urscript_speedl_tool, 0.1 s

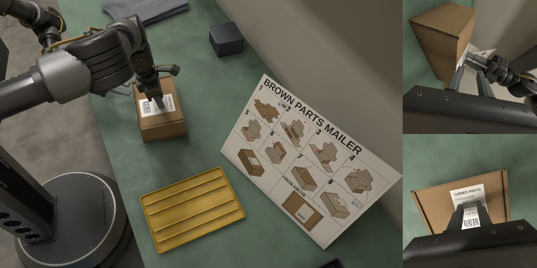R -135 800 667, 17 98 4, 24 0 -97, 30. L -248 782 706, 95 12 -28, 14 -99 3, 33. Base. Camera 899, 0 83 56, 100 0 0

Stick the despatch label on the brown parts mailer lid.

speedl(in_tool([-0.005, 0.001, 0.035, 0.00, 0.00, 0.00]), a=5) # right
rq_move(185) # right
speedl(in_tool([0.109, 0.035, -0.074, 0.00, 0.00, 0.00]), a=5) # left
rq_move(149) # left
set_base([0.000, 0.000, 0.00])
